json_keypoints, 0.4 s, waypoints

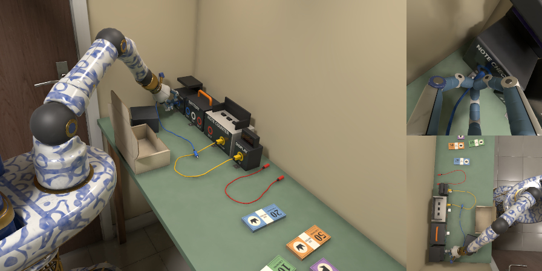R 756 206 46, 69 -4 -73, -2 -100 3, 0, tips 0 -9 134, 5 3 130, -8 6 134. Base. Camera -315 -730 745, 70 48 -52, 60 -80 6
{"arm": {"points": [673.8, 209.9, 133.4, 756.4, 215.7, 46.0, 756.0, 195.4, 46.6], "thumb": [0.0, -8.9, 133.5], "index": [4.6, 3.1, 130.1], "middle": [-8.2, 5.9, 133.9]}, "base": [0.0, 0.0, 0.000]}

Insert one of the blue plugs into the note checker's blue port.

{"arm": {"points": [680.6, 206.1, 132.8, 763.5, 213.0, 45.5, 762.9, 189.9, 46.2], "thumb": [0.0, 6.1, 121.5], "index": [-9.4, -4.9, 118.2], "middle": [10.8, -6.1, 115.9]}}
